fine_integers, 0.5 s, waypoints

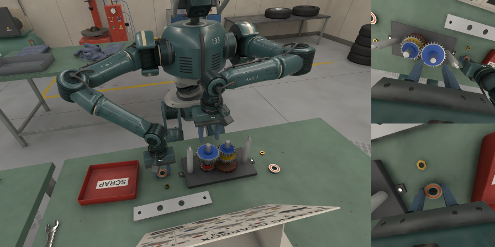R 386 -229 812, 0 0 -100, 1 -100 0, 40. L 404 -47 984, 0 -1 -100, 0 -100 1, 47. Base. Camera 873 -216 1443, -77 14 -62, 21 98 -3
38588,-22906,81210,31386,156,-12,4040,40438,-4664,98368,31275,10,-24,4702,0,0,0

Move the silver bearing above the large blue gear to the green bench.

38594,-22910,81211,31382,132,-17,5540,40532,-4743,94753,31273,12,-24,4702,-7,-18,0
